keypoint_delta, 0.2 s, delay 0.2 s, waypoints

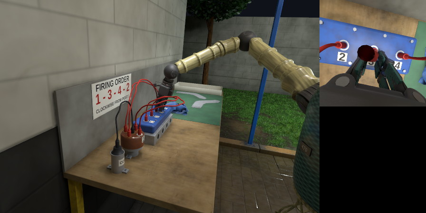R 21 375 1162, -23 97 11, 41 -1 91, 23. Camera 520, 2 31 95, 100 -5 0

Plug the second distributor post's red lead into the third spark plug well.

R520470490498499501498499500
